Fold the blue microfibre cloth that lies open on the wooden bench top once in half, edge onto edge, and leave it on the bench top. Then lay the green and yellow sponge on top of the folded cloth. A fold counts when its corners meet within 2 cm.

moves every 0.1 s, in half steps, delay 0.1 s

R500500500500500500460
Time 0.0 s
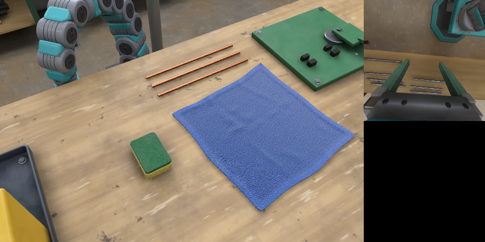C552 R413698417500600500587500549080e431625474

R497494505500500500460
R492484516500500500460
R486476522
R485476524500500500460
R491484518500500500462
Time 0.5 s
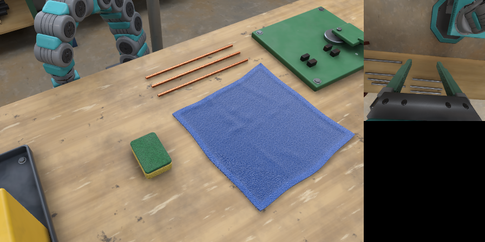C552 R411694421500600499587500549063e431624477

R496492507
hold
hold
hold
hold
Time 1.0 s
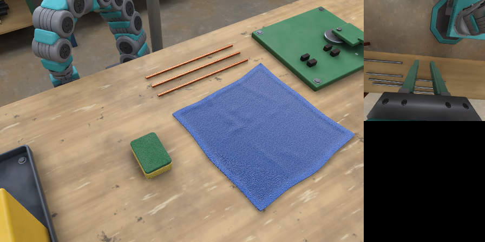C552 R410693423500600499587500549029e430623479

hold
R500490500e501490498
R500474500e501474498
R500458500e501460498
R500448500e501456498
R500454500e501458498
R500462500e499460497
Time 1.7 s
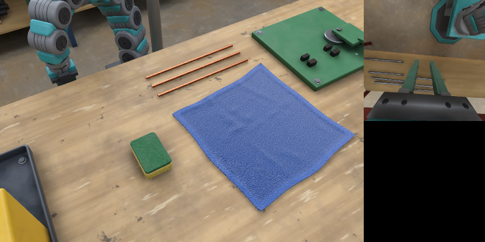C552 R410684422500600499587500549029e431616479

R502462501e498460499
R502460501e500460500
R500462500e501460498
R500472500e498462499
R500486500e498476499
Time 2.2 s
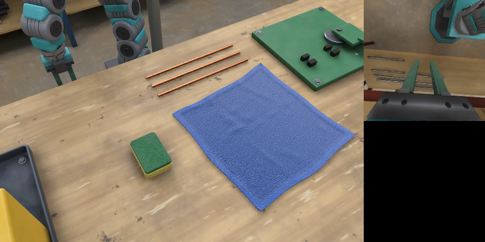C552 R410673423500600499587500549029e431605478

Re498492499
hold
hold
hold
R497484494494500503500
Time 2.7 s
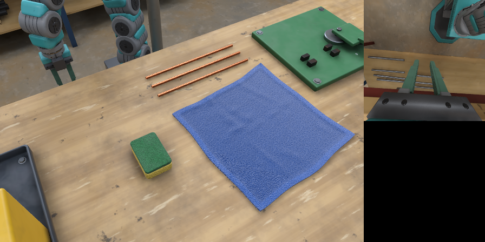C552 R410672423500600500587500549029e430602479

R492464489486500509500
R488440485475500514500
R483418480465500520500
R483396473457500522500
R487386460453500521500
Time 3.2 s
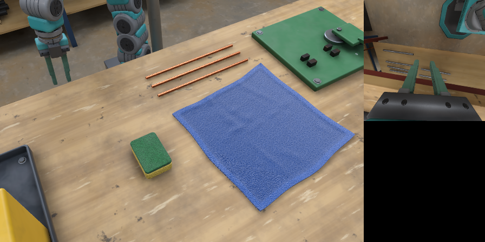C552 R407659419490598482587517547029e435600487

R511392440459500505500
R540410419466500487500
R562436404477498470500
R575450399485496460500
R582460396491496457500
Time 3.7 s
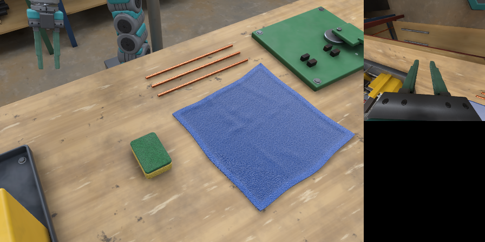C552 R413633402492587451588530538029e436596488

R587462399492500455500
R592470406496508453500
R595476414501520451500
R595484430507534452500
R595496444513544453500
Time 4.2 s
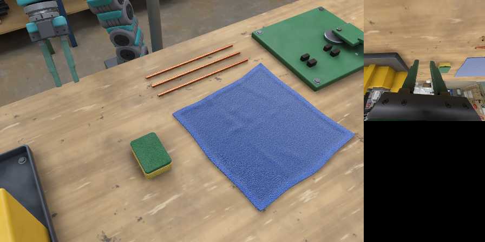C552 R436623377524581446595493531029e430598464

R595498453515550454500
R593500456517550455500
R593500456519550456500
R592500453519550456500
R590500452517550455500
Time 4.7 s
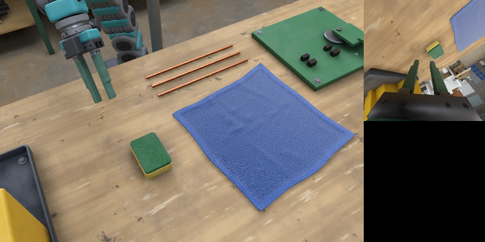C552 R461622363532577445587453485029e440599453

R590498457517550455500
R589498459519550456500
R588498456519550456500
R584502460519548456500
R579502469520546454500
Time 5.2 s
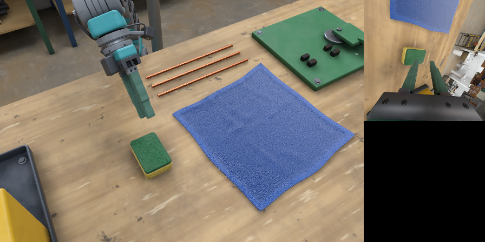C552 R486622351536573442544432442029e453603442

R572502483522544453500
R565506491527542453500
R562508494528542451500
R562508494528540451500
R561506496526540450500
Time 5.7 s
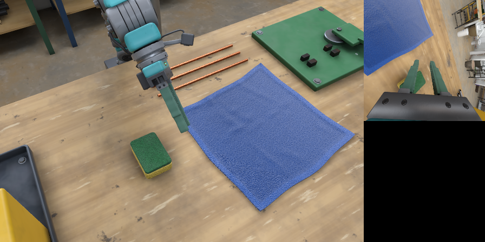C552 R506624345543570442486442420029e461606436

R562508494528540451500
R562508494528540451500
R560512489527538453500
R563522474522536457500
R562540456517532464500
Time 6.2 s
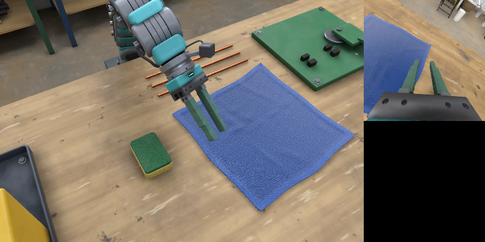C552 R523627343552563442438481424029e467608435

R554550440509522475500
R541550435500512487500
R528540447
R516524465495502497500
R506510485
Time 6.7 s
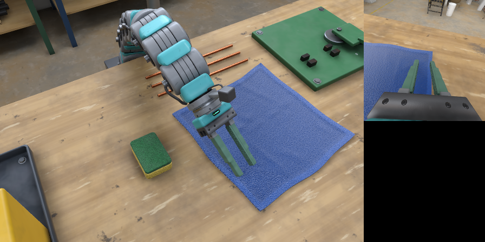C552 R537640328553558438424501435029e476616425

R499502497
hold
R498498499
R501498498
R506500489496500495500
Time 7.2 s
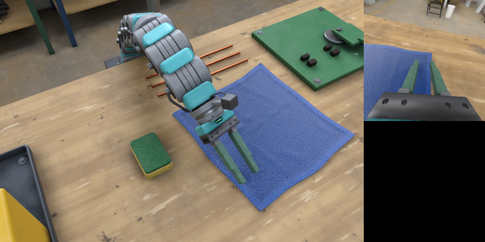C552 R538641326553556437423500436029e477617424

R513502480490500493500
R525504466484500487500
R533508459482500484500
R527510462483500484500
R519512472488502489500
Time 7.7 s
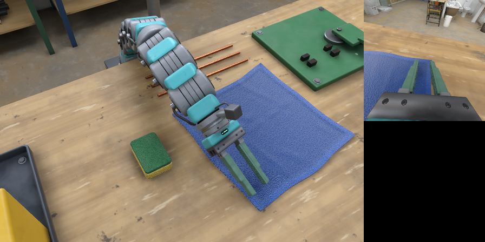C552 R543642319558545432424500435029e479621422

R511514483492502494500
R506514492495500497500
R501508498
hold
hold
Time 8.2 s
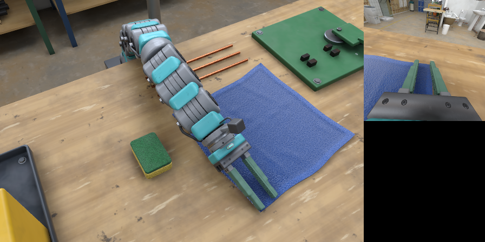C552 R546646314560537429423500436029e480624420

hold
hold
R497502501
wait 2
R500502500500500500490
R498502499500500500490
R497502501502500501490
hold
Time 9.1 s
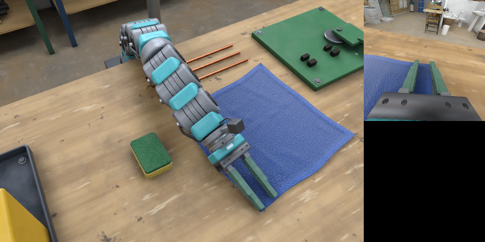C552 R546646314560537429423500436029e480624420

R498502499500500500490
R498502499500500500490
R499502502502500501491
R499502502502500501495
hold
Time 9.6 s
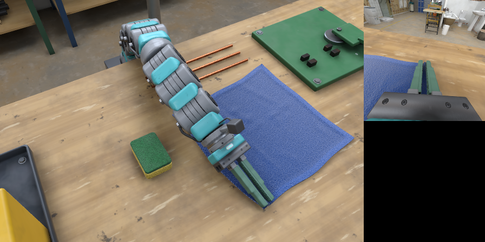C552 R546646314560537429423500436008e480624419

hold
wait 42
R494492508503500504500
R486478518504500505500
R474460532508500506500
R467446541511500508500
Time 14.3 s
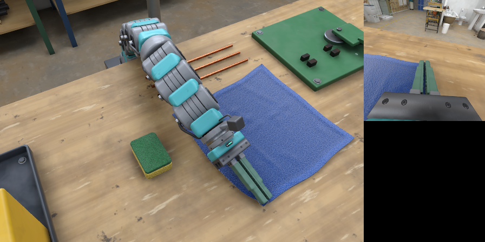C552 R545645316559539429423500436004e479623421

R461444549512500511500
R456450554512498511500
R451454563511498510500
R447462567511498508500
R445470571513496509500
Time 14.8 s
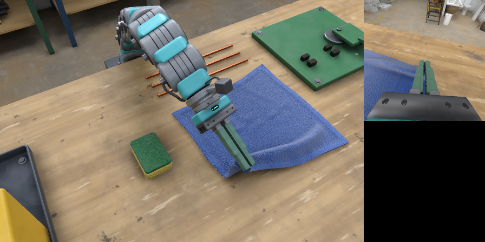C552 R535632329555551434423499436004e474614430

R443482570516496513500
R443498570517498516500
R445512571520498517500
R453528564522498518500
R463538549520498517500
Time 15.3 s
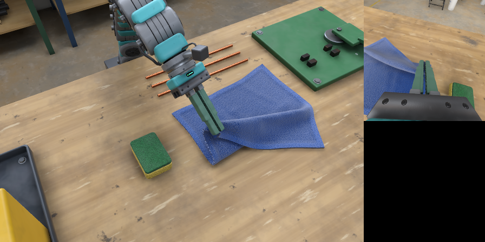C552 R520629348549566443425499434004e467606441

R473536533518498514500
R482528522513500509500
R490516511508500506500
hold
hold
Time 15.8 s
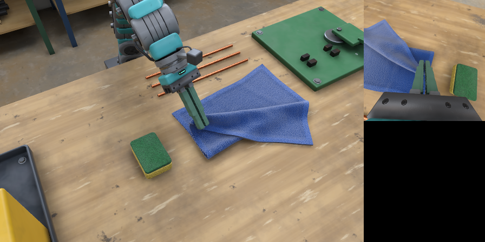C552 R514637357542577452425500434004e466605443

hold
hold
hold
R496496503
hold
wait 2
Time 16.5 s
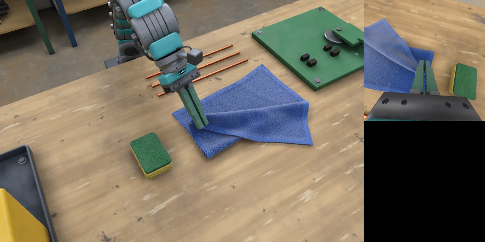C552 R514637357542578453425500434004e466605443

hold
R493508510503500504500
R486518518508500506500
R483520520510502507500
R484518517508502506500
R490510511504500505500
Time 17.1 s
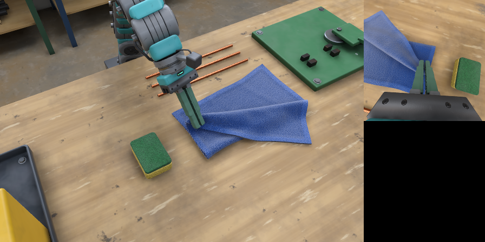C552 R512641360538582457425500434004e466605443

hold
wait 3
R497498501500500500532
hold
hold
hold
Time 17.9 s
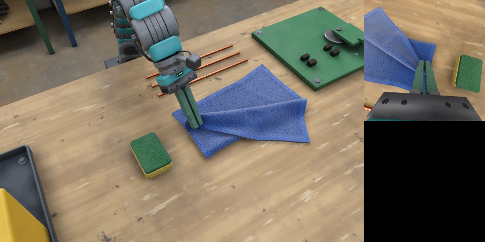C552 R511642361537583458425500434004e467605444

hold
hold
hold
hold
hold
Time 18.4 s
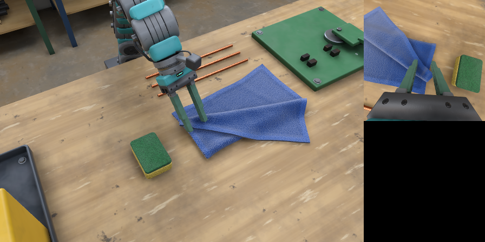C552 R511642361537583458425500434036e466605444

hold
R503488499497500496500
R511472497493498492500
R531458496488496489500
R562454498483492484500
R588466505485488485500
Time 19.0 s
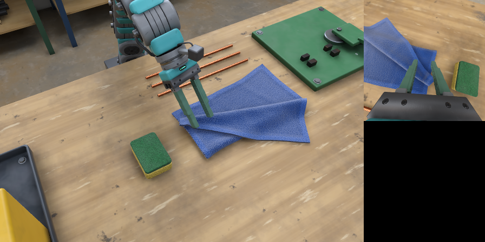C552 R516635360543578454426500432036e466604444

R601488510489486490500
R607504511491484491500
R608510514493484492500
R605508515495484493500
R601508514495486493500
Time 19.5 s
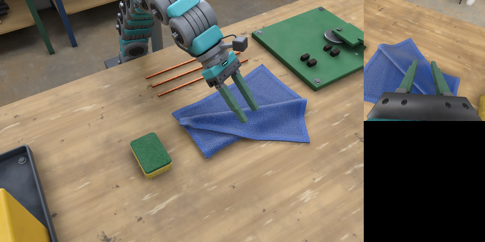C552 R545634362555570454436500423036e476606444

R584504512495488493500
R558500510497490494500
R531500505497494496500
R512498502
hold
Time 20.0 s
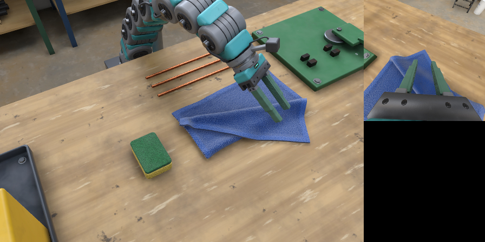C552 R562636364562566457443500418036e485610441

R497498501
hold
hold
R510506494
R524514488499500497500
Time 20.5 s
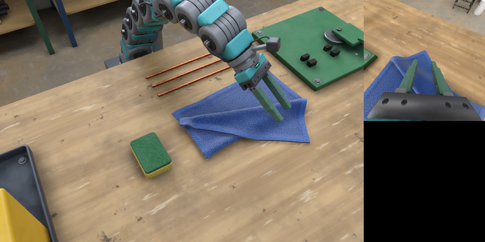C552 R562636364562566457443500418036e486610441

R542526481
R547530479499500497500
R542530481
R530524486496500498500
R516522490
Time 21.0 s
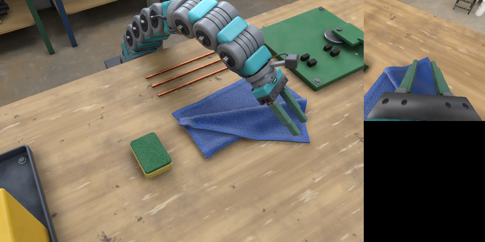C552 R574643359563565457443500418036e493616435

R507520495
hold
R499502502
hold
hold
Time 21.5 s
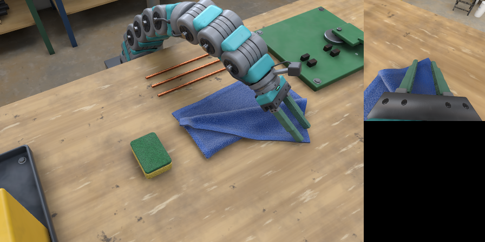C552 R576647358563564456443500418036e495617435

R497498501500500500490
R497498501500500500490
R498498499501500498490
R500498500501500498490
R497498501500500500490
R497498501500500500490
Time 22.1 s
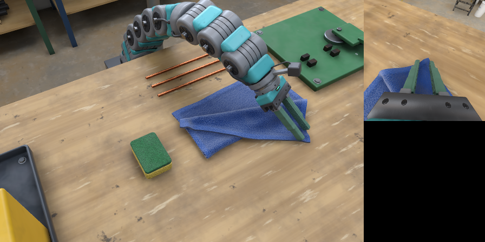C552 R576647358563564456443500418026e495617435

R497498501500500500490
R497498501500500500491
R497498501500500500492
hold
R497498501500500500495
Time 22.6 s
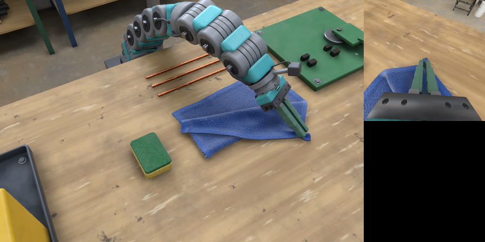C552 R576647358563564456443500418006e495617435

hold
hold
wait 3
R500492500500500500537
R498484499
R497488501
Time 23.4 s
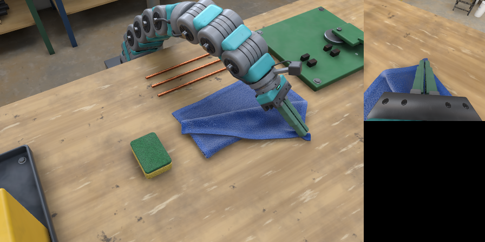C552 R576646358563564456443500418002e495617435

hold
hold
R497498501
hold
hold
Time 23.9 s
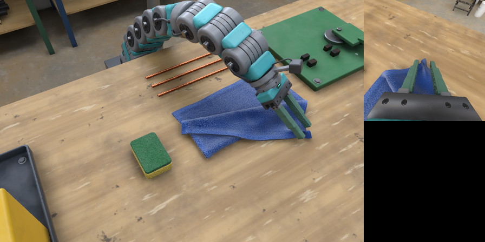C552 R576645358563564456443500418035e495617434

hold
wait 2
R497506501
R497514501
hold
hold
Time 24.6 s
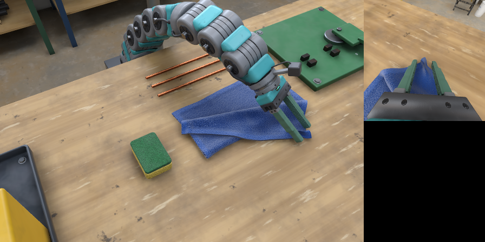C552 R576647358563564456443500418039e495617435

hold
R498500499500500500460
hold
hold
R497498501
hold
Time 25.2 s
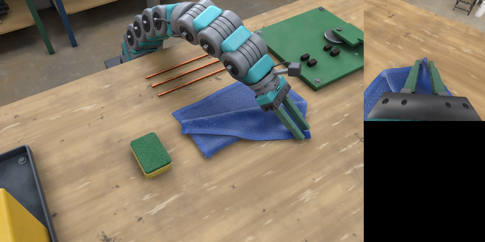C552 R576647358563564457443500418020e495617435

hold
hold
hold
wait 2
R498486508498498499500
R495472518499496497500
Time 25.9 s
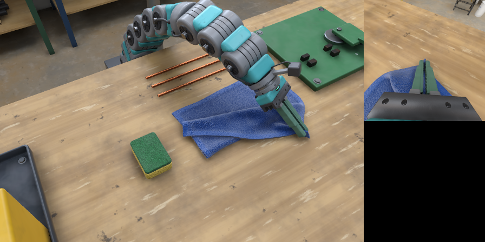C552 R576647358563564457443500418004e495617435

R493454530497496496500
R490442540496494495500
R489436551496492495500
R489438560497490496500
R490452571502488501500
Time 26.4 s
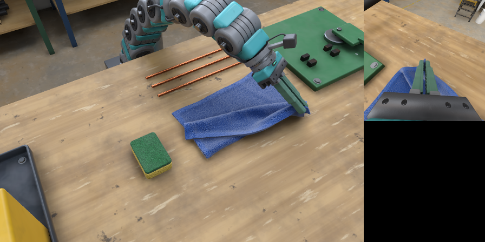C552 R574633369568560458448499415004e491612442

R489468578504488505500
R487492581505488512500
R486512578509486518500
R490528567510488519500
R492538554510490519500
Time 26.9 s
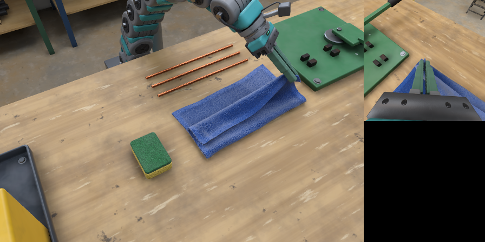C552 R571630389566568468457499410004e487606453

R494532542509492518500
R492524528507494513500
R494512511503496506500
hold
hold
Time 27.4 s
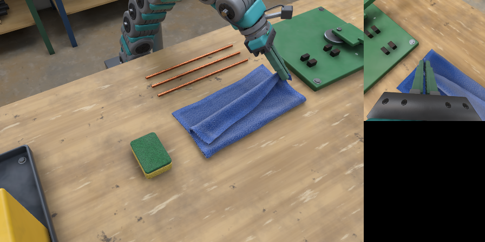C552 R570637397559577475462500408004e489606455

hold
R492498511502498501500
R485498524503498504500
R482496531502496505500
R482498531503496508500
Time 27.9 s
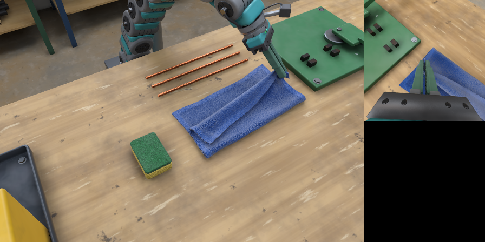C552 R569637400558578477463500407004e489605456

R481506528504496509500
R483512523504498509500
R487518516503498508500
R493520510503498508500
R495512504
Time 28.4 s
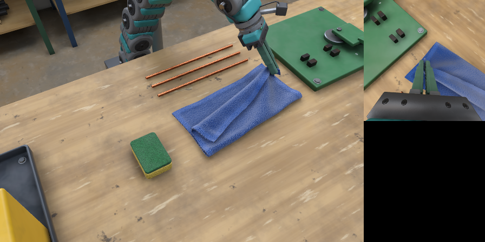C552 R565641406553583480464500407004e488604460

hold
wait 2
R497498501500500500540
R497496501500500500540
R497494501500500500540
R498492499499500497540
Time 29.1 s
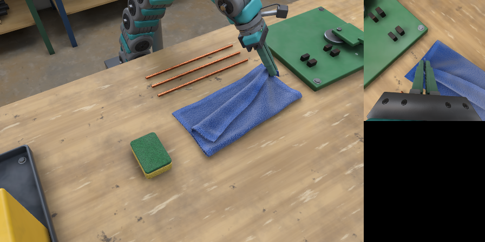C552 R565642406551584480464500407006e489605459

R497480492497500494540
R496466482495504488540
R486460454494510486540
R474464430492518485538
R462480408493526487500
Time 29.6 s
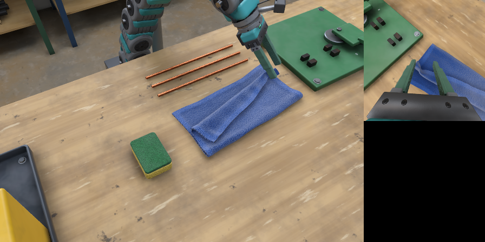C552 R564636401556579476461500408051e486604458

R454498399496530491500
R450512397498530495500
R451518404496526498500
R460530429501518503500
R469544456505508507500
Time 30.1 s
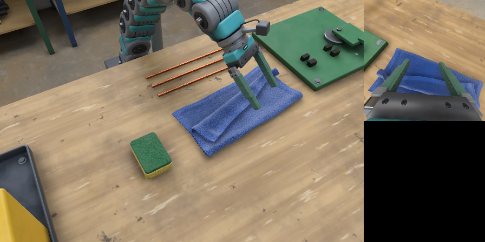C552 R553635375554574460440500420080e482606450

R482542479506502510500
R488532494505502507500
R485516510503500506500
R480502526505500507500
R475498534507500508500
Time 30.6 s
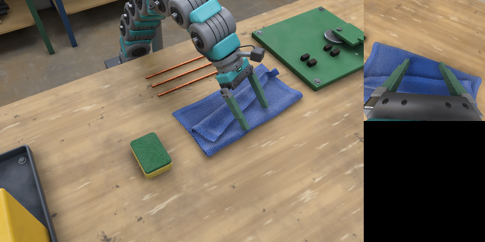C552 R547645370547579462437500423080e483608445

R472498535505500507500
R472498537505500507500
R471498539506500505500
R472498537504500505500
R472494537503500504500
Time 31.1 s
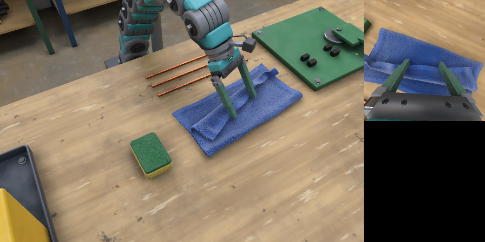C552 R541645379542584466437500423080e481605452

R472488535
R473482533500500500500
R475468530497500496500
R479454527495500493500
R484456518495500493500
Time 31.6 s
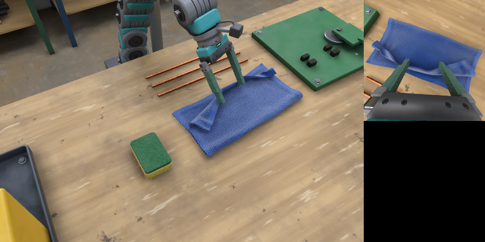C552 R534641389542584466437500423080e476601462

R490466511497500494500
R495480504
R496492503
hold
hold
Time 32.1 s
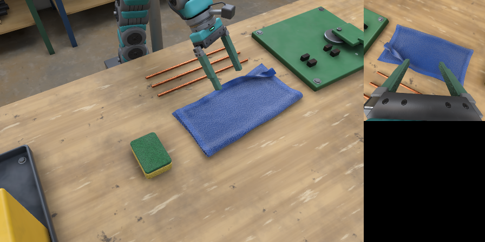C552 R532634392545581463436500423080e472599466

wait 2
R512500502498496499460
R532500503497492496500
R558500506497486496500
R577502509497482494500
R594502511497480494500
